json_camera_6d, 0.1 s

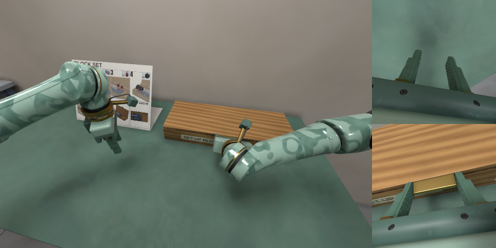R 161 57 525, 17 -16 97, 98 15 -14, 70. L -223 64 437, 0 74 68, 35 63 -69, 43. Base. Head 0 43. Camera 1343, 0 -73 -68
{"right": {"position": [0.161, 0.057, 0.525], "rotation": [0.124, -0.975, -0.186, 0.978, 0.151, -0.142], "gripper": 0.070}, "left": {"position": [-0.223, 0.064, 0.437], "rotation": [0.938, -0.232, 0.258, 0.347, 0.634, -0.691], "gripper": 0.043}, "base": [0.000, 0.000, 0.000], "head": [-0.002, 0.750]}

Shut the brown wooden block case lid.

{"right": {"position": [0.160, 0.057, 0.529], "rotation": [0.134, -0.974, -0.183, 0.979, 0.160, -0.130], "gripper": 0.067}, "left": {"position": [-0.223, 0.063, 0.438], "rotation": [0.938, -0.232, 0.258, 0.347, 0.634, -0.691], "gripper": 0.043}, "base": [0.000, 0.000, 0.000], "head": [0.000, 0.750]}
